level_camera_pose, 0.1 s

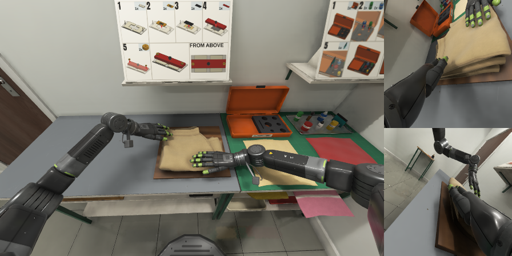R 81 596 316, -49 87 3, -87 -49 3, 30, tips 56 104 74, 27 144 96, 5 153 102, -17 144 97, -40 122 87. L -193 535 435, -3 100 9, -87 2 -50, 22, tips 55 -104 74, 27 -143 97, 3 -139 116, -18 -145 97, -39 -123 85. Base. Head 0 41. Camera 583, 0 70 71, 100 0 0
R520649329451587503413451503030t500500500i500500500m500500500r500500500l500500500 L452634359497600509413502450022t500500500i500500500m500500500r500500500l500500500 B500500500 E500500

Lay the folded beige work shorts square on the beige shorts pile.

R521652329454589502411454503015i500491509m500496504r499497504l500498501 L452632359498599510415503448022i500500501m501497497 E501500
